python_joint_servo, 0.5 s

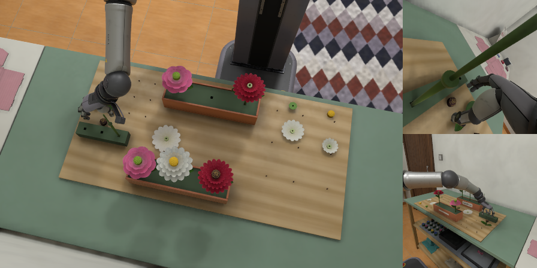R joints 104 55 46 71 -112 -64 102, 557 -470 852, -1 0 -100, 26 -97 0, 59, tips 13 3 105, 20 76 105, 5 75 106, -8 34 55. Torso joints 766. Base. Camera 886 -65 1859, -31 -8 -95, -21 98 -1
arm.servo_j([1.810, 0.968, 0.807, 1.237, -1.961, -1.124, 1.782])
arm.gripper.move(0.059)
arm.move_thumb(0.013, 0.003, 0.105)
arm.move_index(0.020, 0.076, 0.105)
arm.move_middle(0.005, 0.075, 0.106)
arm.move_ring(-0.008, 0.034, 0.055)
torso.move(0.766)
base.move(0.000, 0.000, 0.000)

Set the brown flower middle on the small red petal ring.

arm.servo_j([1.785, 0.950, 0.801, 1.209, -1.960, -1.104, 1.795])
arm.gripper.move(0.060)
arm.move_thumb(0.013, 0.003, 0.104)
arm.move_index(0.020, 0.076, 0.106)
arm.move_ring(-0.008, 0.033, 0.055)
